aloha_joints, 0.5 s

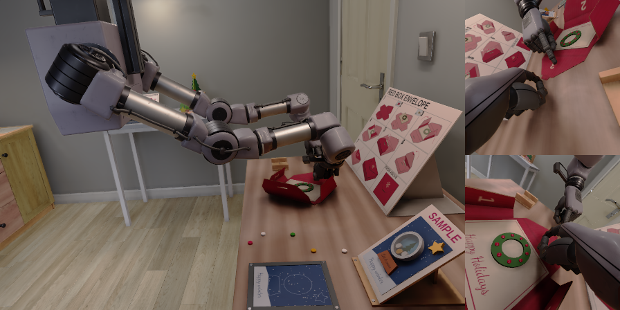R joints 47 -13 46 33 -82 -72, 624 -4 0, -2 12 -99, 17 98 12, 0, tips 33 78 95, 27 111 121, 5 40 64, -11 38 58, -27 36 55. L joints 49 2 45 40 -81 -75, 665 174 3, 6 -6 -100, -31 95 -7, 0, tips 33 -78 94, 27 -111 121, 5 -40 64, -11 -37 59, -27 -36 55. Torso joints 490. Base. Camera 315 -911 456, 3 94 -33, 99 -7 -10
[0.863, 0.029, 0.793, 0.700, -1.415, -1.312, 0.00, 0.033, -0.078, 0.094, 0.027, -0.111, 0.121, 0.005, -0.040, 0.064, -0.011, -0.037, 0.059, -0.027, -0.036, 0.055, 0.828, -0.234, 0.802, 0.578, -1.425, -1.255, 0.00, 0.033, 0.078, 0.095, 0.027, 0.111, 0.121, 0.005, 0.040, 0.064, -0.011, 0.038, 0.058, -0.027, 0.036, 0.055, 0.490, 0.000, 0.000, 0.000]

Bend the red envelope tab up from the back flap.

[0.812, 0.020, 0.887, 0.685, -1.444, -1.278, 0.00, 0.033, -0.078, 0.094, 0.027, -0.110, 0.122, 0.005, -0.041, 0.064, -0.011, -0.037, 0.059, -0.027, -0.037, 0.055, 0.816, -0.247, 0.790, 0.502, -1.416, -1.243, 0.00, 0.033, 0.078, 0.095, 0.024, 0.083, 0.127, 0.005, 0.040, 0.064, -0.011, 0.038, 0.058, -0.027, 0.036, 0.055, 0.489, 0.000, 0.000, 0.000]
